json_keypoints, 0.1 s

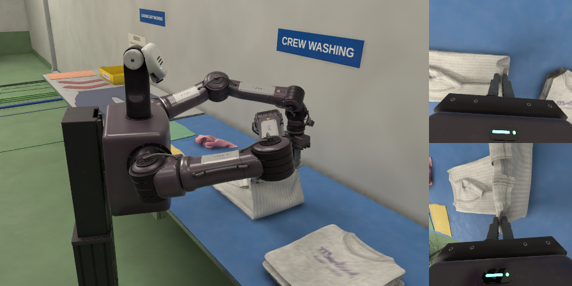R 477 86 996, 2 44 -90, 34 -85 -41, 8. L 657 154 998, 7 -7 -100, 33 -94 8, 7. Base. Camera 32 -1041 1629, 22 89 -39, 97 -23 2
{"right": {"points": [475.2, 32.3, 1103.6, 472.6, 97.3, 1001.8, 482.0, 73.8, 990.3]}, "left": {"points": [649.1, 161.9, 1117.1, 661.7, 141.4, 998.8, 652.7, 166.8, 996.5]}, "base": [0.0, 0.0, 0.000]}

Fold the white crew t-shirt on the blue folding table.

{"right": {"points": [474.8, 33.0, 1103.5, 472.4, 97.7, 1001.6, 481.4, 74.9, 990.5]}, "left": {"points": [648.5, 162.6, 1117.0, 661.0, 142.6, 998.6, 652.4, 167.0, 996.4]}, "base": [-18.3, 52.0, -0.001]}
